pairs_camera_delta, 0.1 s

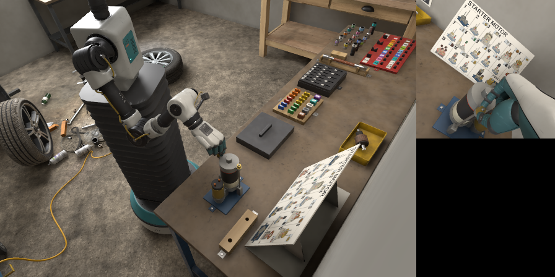R 37 50 999, 22 70 68, 75 32 -57, 1, tips 15 35 124, 16 58 125, 7 44 63, -10 42 56, -22 41 51. Base. Camera 970, -10 -67 -73

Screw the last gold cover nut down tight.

position x=+0 y=+1 z=+0 rotation rx=+4.3 ry=+18.9 rz=+17.5 grip=-1 thumb thumb_x=+2 thumb_y=+14 thumb_z=-5 index index_x=+3 index_y=-13 index_z=-5 middle middle_x=+0 middle_y=+0 middle_z=+0 ring ring_x=+0 ring_y=-1 ring_z=+0 little little_x=+0 little_y=+0 little_z=+0 | base forward=+0 left=+0 turn_left=+0.0
